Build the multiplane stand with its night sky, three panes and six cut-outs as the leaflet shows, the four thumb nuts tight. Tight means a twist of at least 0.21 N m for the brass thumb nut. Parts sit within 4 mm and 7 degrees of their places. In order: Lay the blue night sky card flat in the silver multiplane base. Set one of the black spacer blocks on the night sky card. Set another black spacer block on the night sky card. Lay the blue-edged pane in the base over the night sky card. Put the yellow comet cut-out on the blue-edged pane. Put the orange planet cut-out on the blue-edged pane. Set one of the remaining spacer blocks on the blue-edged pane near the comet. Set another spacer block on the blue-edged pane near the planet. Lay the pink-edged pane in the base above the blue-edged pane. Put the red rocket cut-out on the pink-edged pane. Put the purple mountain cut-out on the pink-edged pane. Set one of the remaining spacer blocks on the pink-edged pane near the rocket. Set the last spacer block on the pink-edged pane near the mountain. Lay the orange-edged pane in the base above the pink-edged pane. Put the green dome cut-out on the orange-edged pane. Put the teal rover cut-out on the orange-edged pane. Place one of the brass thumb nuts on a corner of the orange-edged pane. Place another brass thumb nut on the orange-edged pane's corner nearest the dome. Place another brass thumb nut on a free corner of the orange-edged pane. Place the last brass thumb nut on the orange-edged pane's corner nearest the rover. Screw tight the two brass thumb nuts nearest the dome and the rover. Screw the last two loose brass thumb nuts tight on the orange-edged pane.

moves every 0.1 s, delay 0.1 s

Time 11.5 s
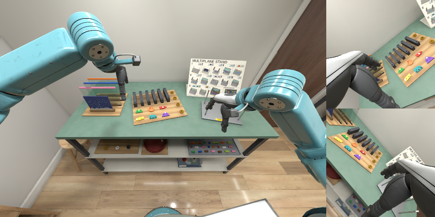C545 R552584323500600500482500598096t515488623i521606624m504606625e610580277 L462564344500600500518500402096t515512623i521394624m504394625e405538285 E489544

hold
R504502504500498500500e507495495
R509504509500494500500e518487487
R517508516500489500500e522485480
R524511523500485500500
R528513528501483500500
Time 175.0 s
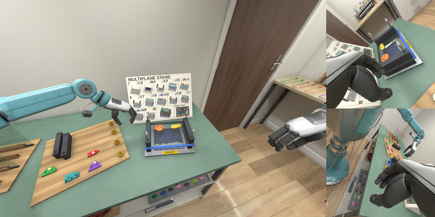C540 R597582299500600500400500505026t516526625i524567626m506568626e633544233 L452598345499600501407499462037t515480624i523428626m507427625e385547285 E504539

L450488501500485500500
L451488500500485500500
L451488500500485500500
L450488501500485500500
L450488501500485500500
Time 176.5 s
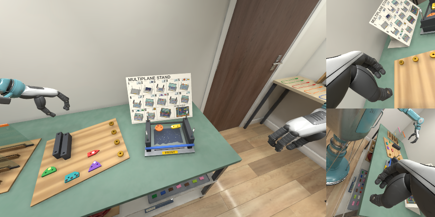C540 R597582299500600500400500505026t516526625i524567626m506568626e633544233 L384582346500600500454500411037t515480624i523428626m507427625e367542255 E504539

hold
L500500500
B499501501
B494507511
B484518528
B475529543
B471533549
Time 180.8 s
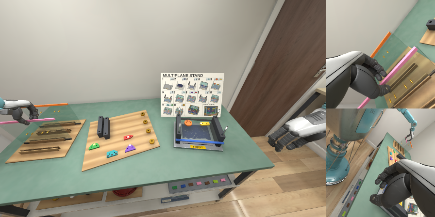C540 R597582299500600500400500505026t516526625i524567626m506568626e633544233 L343596345483598498511499401020t515471624i524436625m506436625e366544252 E504539

L499505500
hold
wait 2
Lt500495500i500504500m500505500
hold
Lt500495500i500504500m500505500
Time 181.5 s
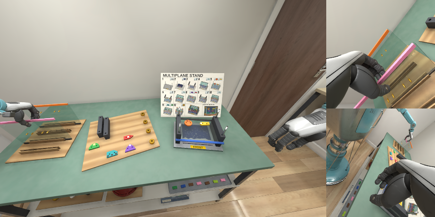C540 R597582299500600500400500505026t516526625i524567626m506568626e633544233 L342598345483598498511500401018t515470624i524436625m506437626e366544252 E504539

Lt500496500i500505500m500506500
Lt500496500m500505500
Lt500496500i500505500m500506500
Lt500496500i500505500m500505500
Lt500501500i500505500m500501499
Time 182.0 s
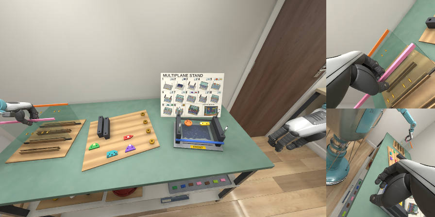C540 R597582299500600500400500505026t516526625i524567626m506568626e633544233 L342598345483598498511500401004t515463624i524443625m506445626e366544252 E504539

Lt500498500i500501500m500502499
Lt501490496i499502498m499505497
Lt502482493i498505497m499508496
Lt502479492i498508497m499510495
Lt502481493i498508497
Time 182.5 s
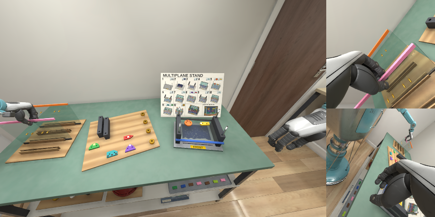C540 R597582299500600500400500505026t516526625i524567626m506568626e633544233 L342598345483598498511500401000t515461624i523446625m506447626e366544252 E504539

hold
Lm499511495
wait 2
L500490500
L500478500
L500467500
L500460499
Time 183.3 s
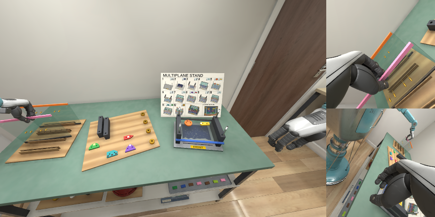C540 R597582299500600500400500505026t516526625i524567626m506568626e634544233 L343592345483598498511500401000t515462624i523447625m506447626e366544252 E504539

L501458499
L503460499499501500500
L510466498498503501500
L518473495496506501500
L528482491495509501500
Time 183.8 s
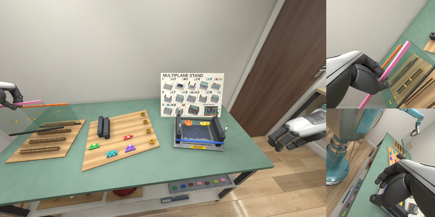C540 R597582299500600500400500505026t516526625i524567626m506568626e634544233 L345572344482598497508498400000t515461624i523446625m506447626e366541253 E504539

L536489488494512501500
L543495485492515501500
L547499484491517501500
L548501483491517501500
L548501482490517501500
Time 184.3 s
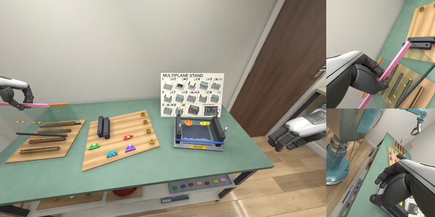C540 R597582299500600500400500505026t516526625i524567626m506568626e633544233 L366568336477597489482485403000t515461624i523446625m506447626e366540251 E504539

Re501500500 L548500482490517501500e501496504
L548500482491517500500t501481493
L548500482491517500500
L547501481490517501500
L545500482491516502500
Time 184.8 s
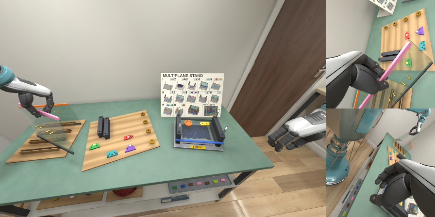C540 R597582299500600500400500505026t516526625i524567626m506568626e633544233 L391569326470594481454469417000t515462624i523446625m506447626e366539254 E504539

L542499484492516503500
L539499485492516503500
L537499487493516504500e509494522
L534499489494516506500e511493524
L531499491495515507500e512494524
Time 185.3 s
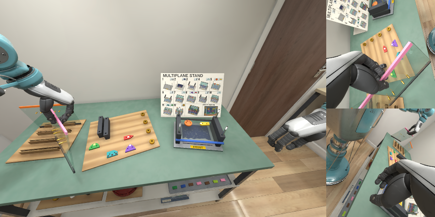C540 R597582299500600500400500505026t516526625i524567626m506568626e634544233 L412568317458588480435455439000t515462624i523446625m506447626e370538263 E504539

L527499494496515508500t500481492
L525498496496515509500
L523499498497514510500
L521499500499514511500
L519498502499515512500e519486522
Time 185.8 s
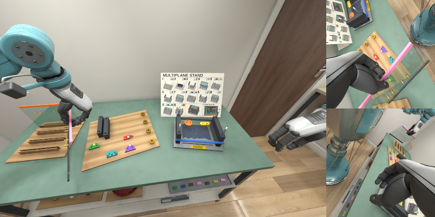C540 R597581299500600500400500505026t516526625i524567626m506568626e633544233 L425567315439578489430440462000t515462624i523446625m506447626e378534277 E504539

L519498503499515512500e520481520
L519497504500515512500e523484519
L519497504500515512500e524488520
L519497504499514512500
L520497505500514512500
